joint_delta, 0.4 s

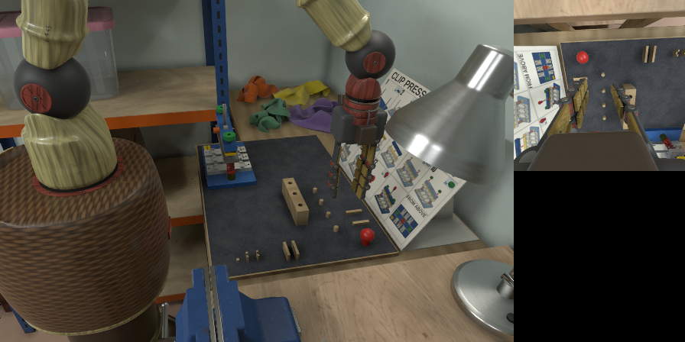R joints 12 18 28 90 0 44 76, 596 -116 91, -1 0 -100, -100 -4 1, 44. Torso joints 251. Camera 309 -720 551, 13 83 -55, 99 -15 0

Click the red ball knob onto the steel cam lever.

R536586491422496496466500
